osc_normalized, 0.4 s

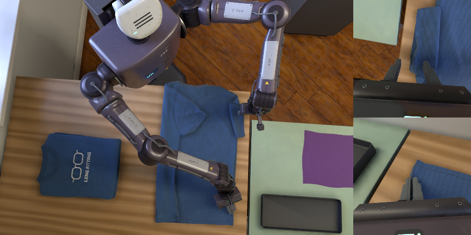R 795 -150 819, 70 -25 -67, -34 -94 0, 3. L 511 206 847, -3 -4 -100, -63 -77 6, 49. Base. Camera 439 -178 2074, -10 10 -99, 67 75 1

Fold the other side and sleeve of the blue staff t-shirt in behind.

[0.000, 0.002, -0.001, 0.000, 0.000, 0.000, 1.00, -0.117, 0.104, -0.012, 0.000, 0.000, 0.000, 0.11, 0.000, 0.000, 0.000]
